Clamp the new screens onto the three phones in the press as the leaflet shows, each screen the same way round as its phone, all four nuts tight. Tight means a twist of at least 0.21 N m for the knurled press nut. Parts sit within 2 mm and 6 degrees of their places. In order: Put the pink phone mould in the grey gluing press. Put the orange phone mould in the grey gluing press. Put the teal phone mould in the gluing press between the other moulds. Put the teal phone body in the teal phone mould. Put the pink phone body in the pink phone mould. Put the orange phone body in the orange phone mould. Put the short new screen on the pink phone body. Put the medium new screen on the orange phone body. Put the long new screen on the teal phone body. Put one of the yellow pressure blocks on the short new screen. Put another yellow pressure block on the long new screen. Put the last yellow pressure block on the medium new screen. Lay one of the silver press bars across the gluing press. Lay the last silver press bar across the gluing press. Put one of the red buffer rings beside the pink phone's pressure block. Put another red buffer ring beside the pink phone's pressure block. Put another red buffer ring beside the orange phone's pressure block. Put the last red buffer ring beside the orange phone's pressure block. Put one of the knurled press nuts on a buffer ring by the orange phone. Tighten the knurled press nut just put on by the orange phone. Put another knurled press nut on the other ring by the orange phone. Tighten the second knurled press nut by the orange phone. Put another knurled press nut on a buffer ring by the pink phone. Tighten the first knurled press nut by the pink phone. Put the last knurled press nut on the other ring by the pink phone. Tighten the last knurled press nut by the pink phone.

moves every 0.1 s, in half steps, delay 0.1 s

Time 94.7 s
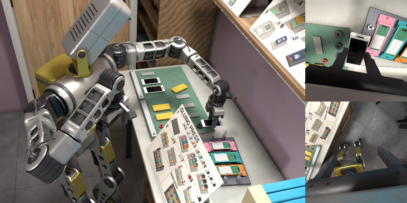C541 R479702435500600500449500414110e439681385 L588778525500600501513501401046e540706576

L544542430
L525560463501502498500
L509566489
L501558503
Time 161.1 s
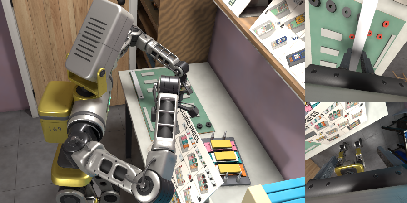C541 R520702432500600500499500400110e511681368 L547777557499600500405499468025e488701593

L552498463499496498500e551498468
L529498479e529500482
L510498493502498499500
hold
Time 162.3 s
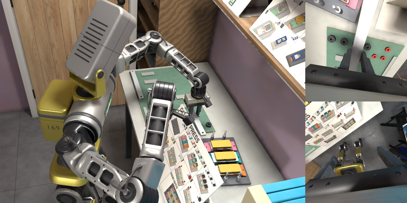C541 R515702423500600500487500401110e498681361 L567777536500600500403500477025e513701579

B500500443
B500500456
B500500472
R500500503
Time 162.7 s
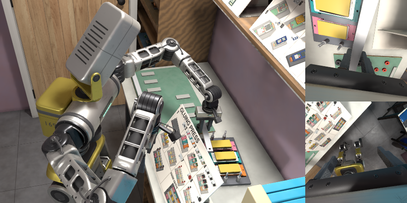C541 R506702411500600501471501404110e479681353 L577777514500600500400500494025e531701565

L499498504
hold
hold
hold
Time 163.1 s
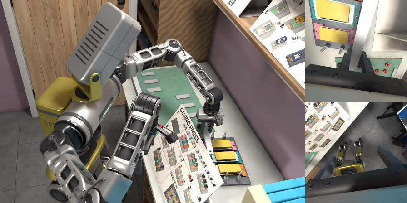C541 R505702411500600500469500405110e477681353 L577777512500600500400500495025e532701564

L521498486500498500500
L544500471500496500500
L567502458500496500500
L578502449
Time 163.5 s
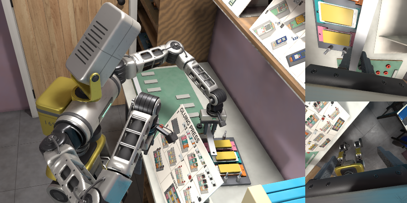C541 R505702411500600500469500405110e477681353 L582777509500600500400500494025e535701560

L582502447501496498500
L580506447501496498500
L569510454498496499500
L556514465498496499500
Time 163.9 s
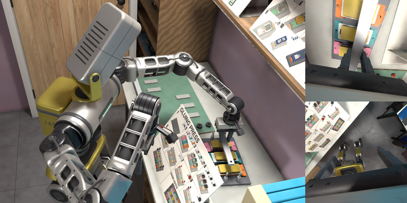C541 R505702411500600500469500405110e477681353 L599778498499600500400499491025e544705540

L536522479501496498500
L518524489
L507516498
hold
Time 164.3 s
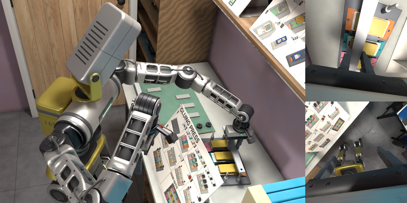C541 R505702411500600500469500405110e477681353 L607783492499600500401499489025e546709526

hold
hold
L502500501
L502502501
L500504500
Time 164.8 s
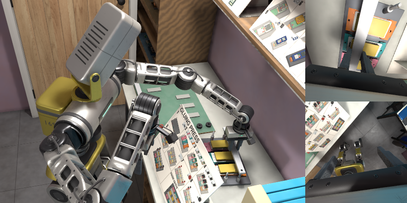C541 R505702411500600500469500405110e477681353 L608783493500600500401500489025e546710526

L500506500
L500506500
L500506500
hold
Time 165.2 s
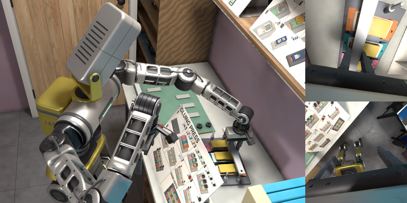C541 R505702411500600500469500405110e477681353 L607785492500600500401500489025e546711525

hold
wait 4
L500498503
hold
L500498500
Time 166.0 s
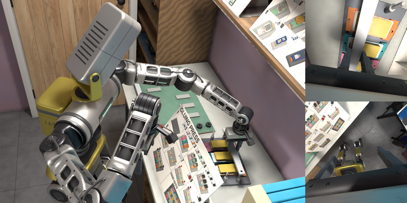C541 R505702411500600500469501405110e477681353 L608785493500600500401500489025e546711525

hold
L500500500
L500510500
L500520500
L498524499
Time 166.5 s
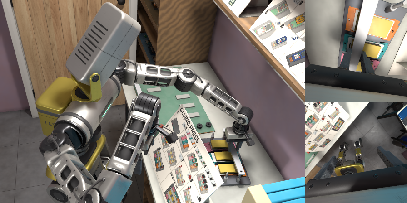C541 R505702411500600500469500405110e477681353 L608787493500600500401500489025e546711525

L498526499
L500522500
L500518500500500500510
L500510500500500500507
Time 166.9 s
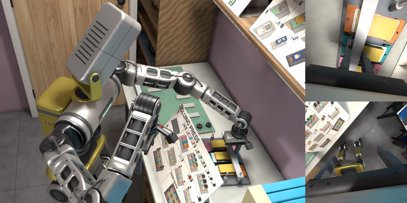C541 R505702411500600500469500405110e477681353 L608792493500600500401500489028e546715523

hold
hold
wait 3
L500478500
L500454500500500500505
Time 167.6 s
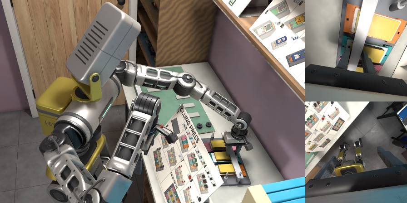C541 R505702411500600500469500405110e477681353 L607793493500600500401500489032e546715522

L499426502
L495408506500498500500
L485392516
Re500500500 L470386530499498502500e489430572
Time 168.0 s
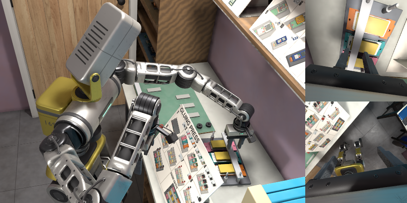C541 R505702411500600500469501405110e477681353 L607778493500600500401500488037e546707529

L450396550499498502500
L434416568
L420442583500498500500
L412464591502496501500
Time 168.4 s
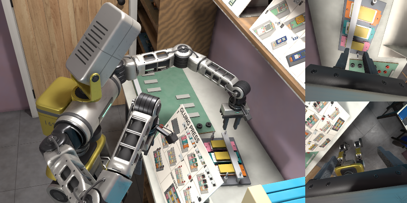C541 R505702411500600501469501405110e477681353 L597756503500600499401500487037e541694548

L408482596500496503500
L408494596
L405500596500498503500
L405500596
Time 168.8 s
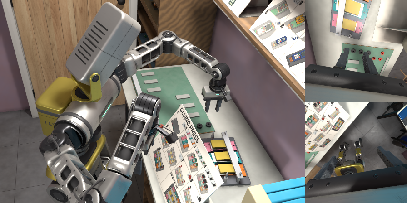C541 R505702411500600501469501405110e477681353 L578751523501600500401501485037e525694572

L408500596500498503500
L408502596500498503500
L405502596
L405502596500498500500e372548534
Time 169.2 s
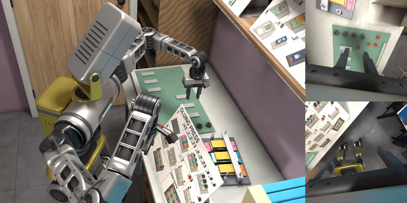C541 R505702411500600501469501405110e477681353 L558751543500600500401500483037e501700588

L407502598500496500500e369550522
L408502596
L407502598500498503500e371510498
L405504596500498503500e368478489
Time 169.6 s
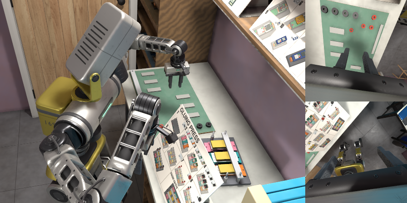C541 R505702411500600501469501405110e477681353 L538751564501600499402501481037e473710593

L404504598e374470478
L407506598502498501500
L411522596502496501500
L416542589e420510463
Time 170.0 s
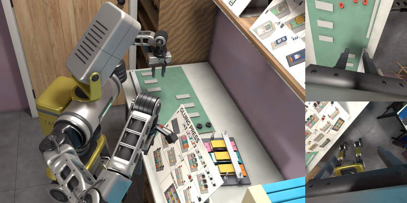C541 R505702411500600501469501405110e477681353 L518752584501600499402500480037e446706588

L424566578502498501500e436520465
L438584566502498501500e456522472
L455596546502498501500e476504485
L473598530500498500500e496482499
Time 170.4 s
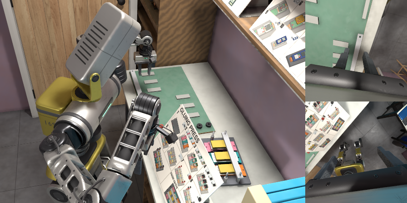C541 R505702411500600500469501405110e477681353 L502765601500600500402500478037e432709581

L485586516500496500500e510468510
L492572507e519470514
L496556502503498500500e524474515
L499538502e519482512
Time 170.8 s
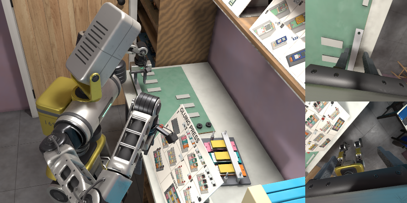C541 R505702411500600500469501405110e477681353 L497784606500600499403500476037e434705582

L500520500e514488508
hold
hold
hold
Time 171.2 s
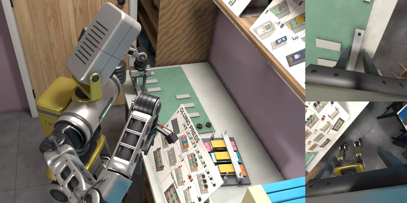C541 R505702411500600500469501405110e477681353 L497789606500600500403500476037e437702584

L496502515e506492505
L493506530e518482509
L489512544e528472513
L486514555e528488513
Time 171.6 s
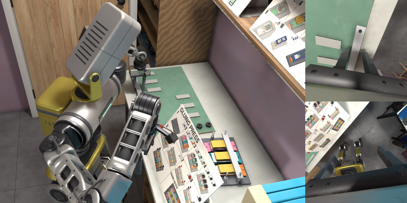C541 R505702411500600500469501405110e477681353 L496790609500600500403500476037e438700585

L486516559500498500500
L486520555
L489526544
L493528530
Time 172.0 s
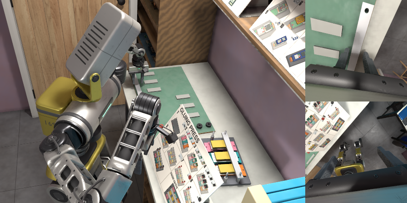C541 R505702411500600500469501405110e477681353 L493794621500600500403500475037e443700587

L496526515
L499520504
hold
hold
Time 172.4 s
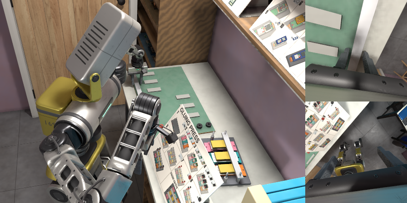C541 R505702411500600500469501405110e477681353 L492799625500600500403500475037e445703588

L500500500
hold
L500500500500500500479
hold
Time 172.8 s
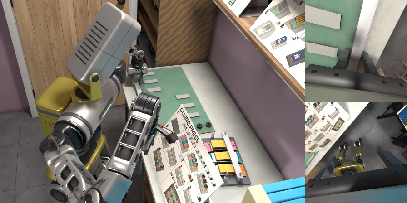C541 R505702411500600500469501405110e477681353 L492799625500600500403500475032e445704588

hold
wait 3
L500478500
L501454498
L511430488e483466492
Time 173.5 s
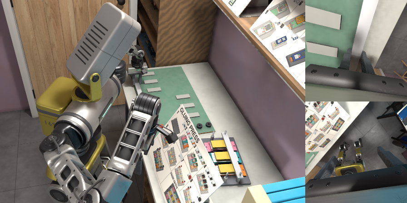C541 R505702411500600500469500405110e477681353 L493798625500600500403500475025e445703588

L526416475500502500500e488460493
L552424451500504500500e501464498
L577442428e518476506
L593464412498502499500
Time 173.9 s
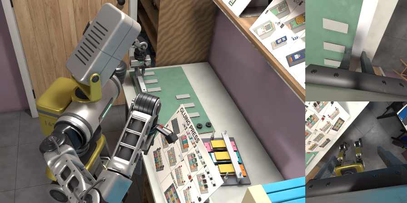C541 R505702411500600500469500405110e477681353 L498782619500600501403500476025e443694587

L598480409497504500500
L598492409e569506522
L598496406500502500500e573514520
L596498405501502498500e585516516
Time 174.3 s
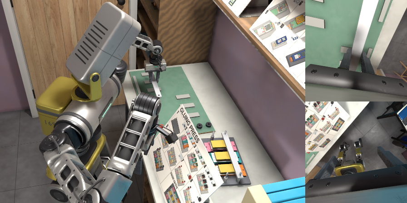C541 R505703411500600500469500405110e477681353 L519777600499600500402499478025e454693591

L596498405500504500500e593516512
L593500402e598520506
L590500400498502499500e598522499
L585498396498504499500e603522490
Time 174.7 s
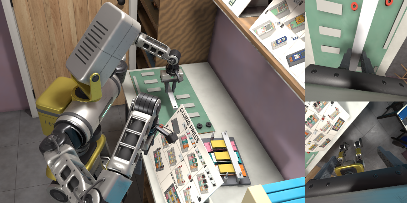C541 R505703411500600500469500405110e477681353 L540777580499600500402499480025e474697593

L583498392
L578498389500502500500
L574498388501502498500
L570498387501504498500
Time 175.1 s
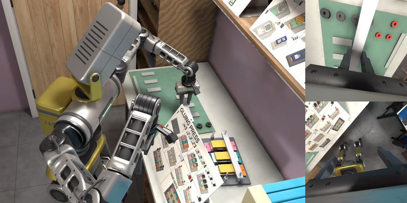C541 R505702411500600500469500405110e477681353 L558777556499600500402499482025e497701589

L566500385
L564500381498504499500
L561498378e593508422
L558498379e589508412
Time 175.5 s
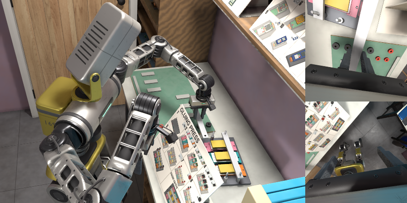C541 R505702411500600500469500405110e477681353 L572777531500600500401500484025e519706577

L559500382500504497500
L554504391
L549506402500504500500
L541510418
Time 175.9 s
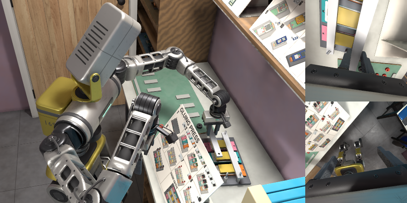C541 R505702411500600500469500405110e477681353 L585777506500600500401500486025e536708557

L532516434
L521522458498502499500
L512524481
L505516496
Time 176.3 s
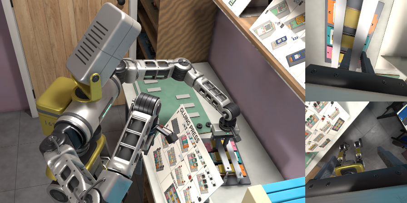C541 R505702410500600500469500405110e477681353 L592781491499600500401499488025e543711542

hold
L500500500
hold
hold
hold
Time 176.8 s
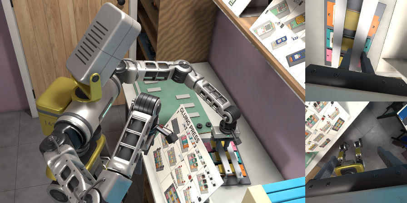C541 R505702411500600500469500405110e477681353 L593783491500600500401500488025e543713541

L500502500501502498500
L500504500
L500506500500500500500
L499506502
L500506500
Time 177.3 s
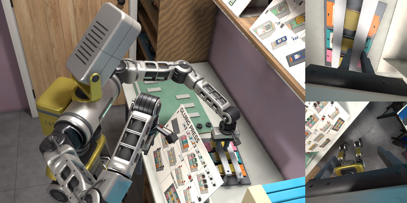C541 R505702411500600500469501405110e477681353 L593784491500600500401500489025e543713541

L500502500
hold
hold
L500510500
L500520500
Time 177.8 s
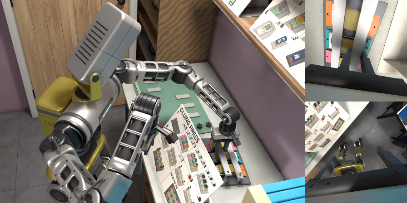C541 R505702411500600500469500405110e477681353 L593785491500600500401500489025e543713540

L500526500
L500526500
L500522500
L500518500500500500510
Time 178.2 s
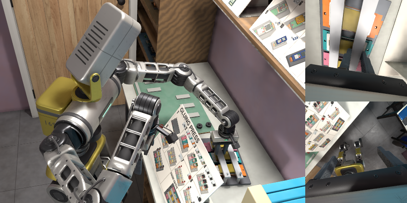C541 R505702411500600500469500405110e477681353 L593790491500600500401500489025e543716539

L500510500500500500507
hold
hold
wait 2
L499480502
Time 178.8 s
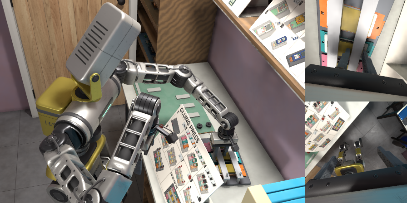C541 R505702411500600500469500405110e477681353 L593793491500600500401500489032e543717539

L499456502
L500430500500490500500
L498412503500480500500
L493396512500470500500
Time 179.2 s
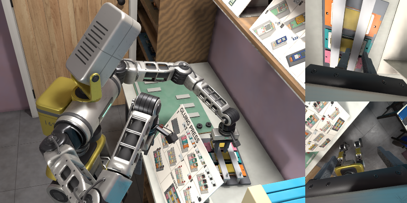C541 R505702411500600500469500405110e477681353 L593784491500600500401500486032e543713541

L487388528500462500500
L475396554500458500500
L462414577500458503500e464460578
L452446597500458503500e450474590
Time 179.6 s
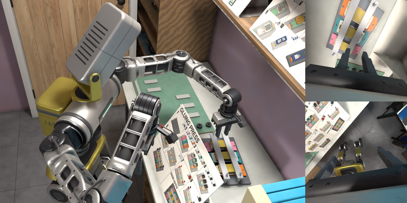C541 R505703410500600501469501405110e477681353 L589761497501600500408501461032e540704550

L444476608499458502500e434490595
L432494607500458500500e421500596
L420498600502460501500e414500588
L407502588500460503500e406500579
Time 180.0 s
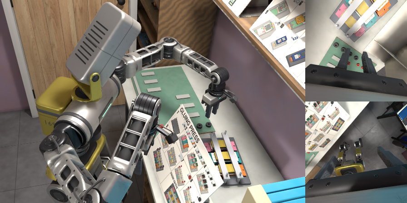C541 R505703411500600501469501405110e477681353 L578753519501600500425501434032e526700570

L395502574499458502500
L385504556499458502500
L380508543500458503500
L384528531500458503500
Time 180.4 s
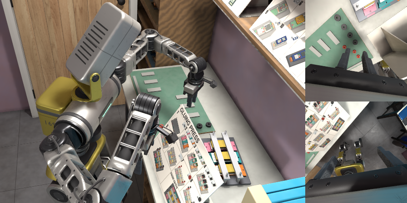C541 R505702411500600501469501405110e477681353 L556754535501600500448500414032e504700586

L392556524502458501500
Re500500500 L414584518500458503500e425500516
L439602512499458502500e460500507
L464606508500458500500e493498502
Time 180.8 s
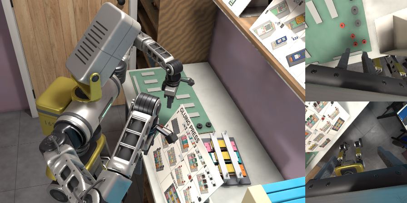C541 R505702411500600501469501405110e477681353 L533765541500600500477500403032e484700592

L478598506500460500500e517500498
L489584502500460500500e530502497
L494570501500460500500e534506495
L497552500500468500500e528506493
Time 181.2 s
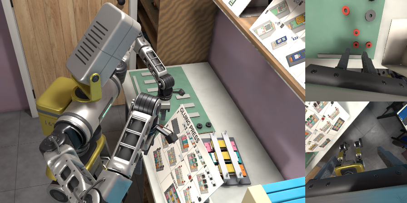C541 R505702411500600500469501405110e477681353 L528786542500600500508500400032e486700592

L500536500500480500500e519506494
L500518500500490500500
hold
L500500500
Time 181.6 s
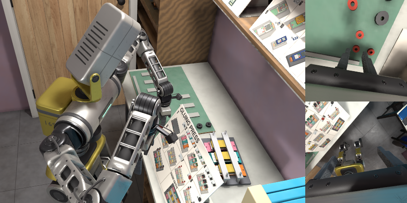C541 R505702411500600500469500405110e477681353 L527794542500600500525500403032e491702591

hold
L500502500
L500518500
L500532500
L500534500
